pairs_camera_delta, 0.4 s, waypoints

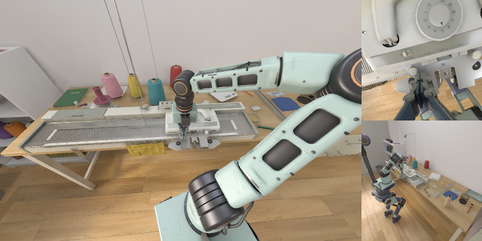R 14 73 593, 0 69 73, 100 -6 5, 0. Base. Camera 525, 0 -69 -72

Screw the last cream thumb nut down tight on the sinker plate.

position x=-23 y=-1 z=+1 rotation rx=-0.1 ry=+0.2 rz=-0.2 grip=+1
